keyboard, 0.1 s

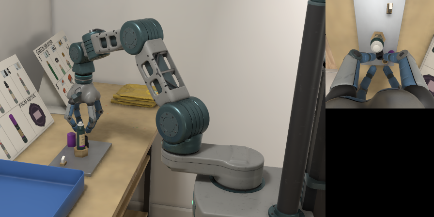R -239 665 1550, 0 100 0, -60 0 80, 36, tips 0 -27 157, 27 0 158, 0 27 157, -27 0 158. Base. Camera 761, 2 36 93, 100 -5 0

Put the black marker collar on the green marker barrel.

> f11
